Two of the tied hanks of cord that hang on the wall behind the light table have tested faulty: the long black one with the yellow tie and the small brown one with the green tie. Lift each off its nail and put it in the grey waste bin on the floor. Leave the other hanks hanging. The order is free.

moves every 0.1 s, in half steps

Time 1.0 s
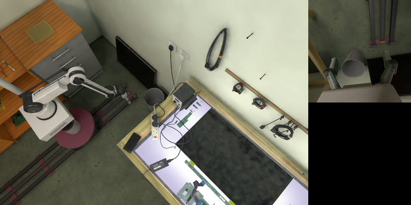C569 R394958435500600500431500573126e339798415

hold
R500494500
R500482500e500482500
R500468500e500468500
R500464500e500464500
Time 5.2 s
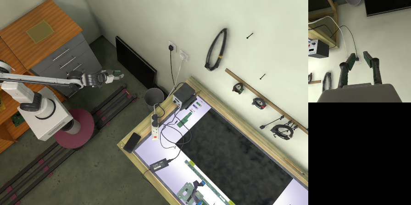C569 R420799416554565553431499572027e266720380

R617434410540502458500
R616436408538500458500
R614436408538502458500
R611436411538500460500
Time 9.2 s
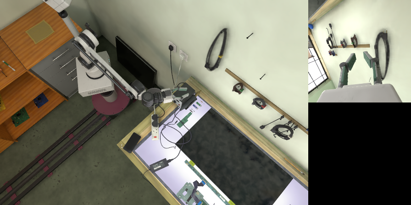C569 R532779370597512522478500597027e382730436

B520512487
B514509491
B507505495
hold
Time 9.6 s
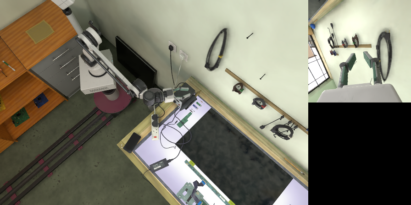C569 R534779370597512520480500598027e386730440

hold
hold
hold
hold
R521500503500500498500
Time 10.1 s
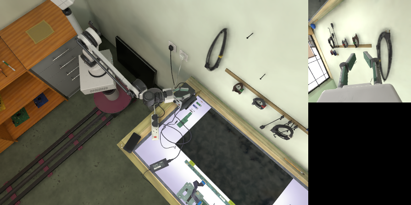C569 R534779370597512520480500598027e386730439

R545498506501500496500
R582498510501500494500
R612496513502500491500
R633494517502500489500
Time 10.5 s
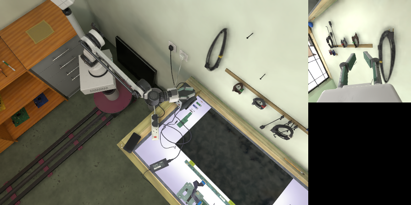C569 R543779371597510520480500598027e392734437

R646494520504500489500
R647494522504500489500
R640494521504500489500
R619496518502500489500
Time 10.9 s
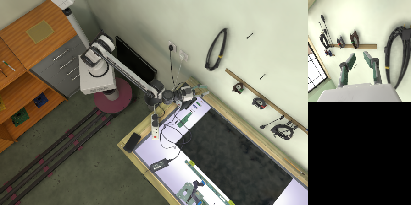C569 R566778373598504521479500598027e406744433

R591498512
R557498507
hold
hold
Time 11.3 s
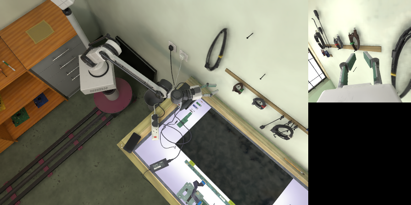C569 R577777375598501521479500598027e413750432

hold
hold
hold
R519504504
R541506509
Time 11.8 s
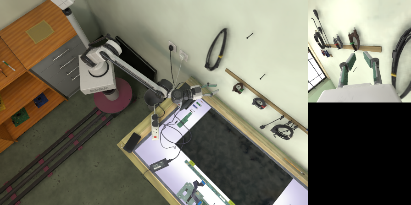C569 R578777375598501521479500598027e414751432

R573512516502502498500
R597516521
R608516522
R608516522
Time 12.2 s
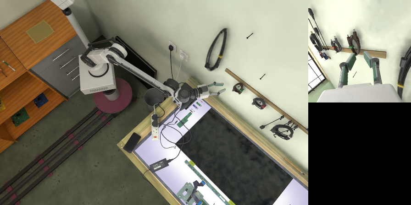C569 R591779377598500520480500598027e422760431

R593510520
R578506517
R563504514
R550500513
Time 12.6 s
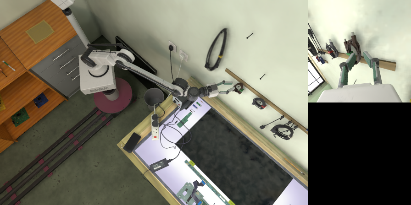C569 R605781380598500520480500598027e432773429

R535500508
hold
hold
hold
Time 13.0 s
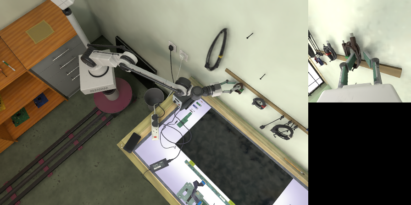C569 R609781381598500520480500598027e435779429

hold
R500500500500500500473
hold
hold
hold
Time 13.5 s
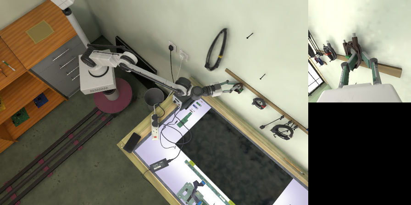C569 R609781381598499520480500598015e435779429

hold
hold
hold
hold
R498484498
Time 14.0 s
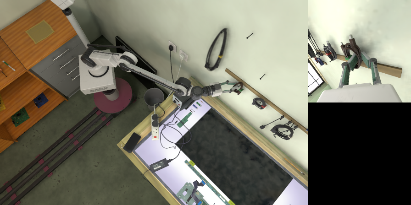C569 R609781381598500520480500598010e435779429

R492470494
R476468475
R456476459
R430486455501500504500
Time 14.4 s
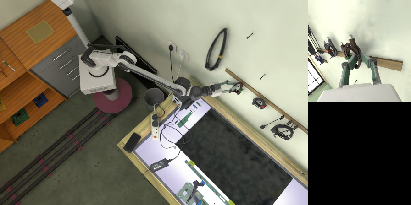C569 R607777379598500520480500598010e433776428

R410494465500502508500
R392500496500504518500
R381504525500506527500
R379508544502510536500
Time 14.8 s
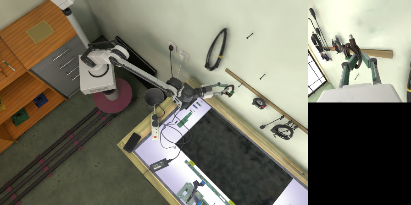C569 R591776376598506518482498598010e421759431

R380508550502512545500
R388510550501512551500
R394510549502512553500
R398510546502514555500
